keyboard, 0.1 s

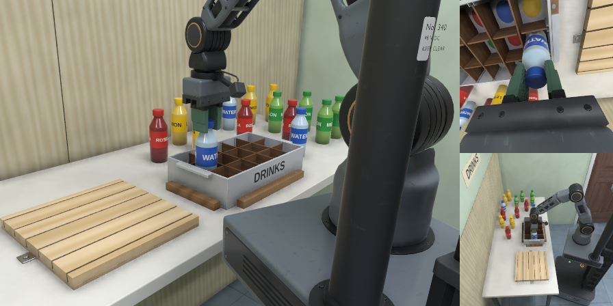R -43 226 829, 0 100 1, -65 1 -76, 28. Base. Camera 388, 1 33 94, 100 -4 0

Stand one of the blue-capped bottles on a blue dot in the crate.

> f6 x28
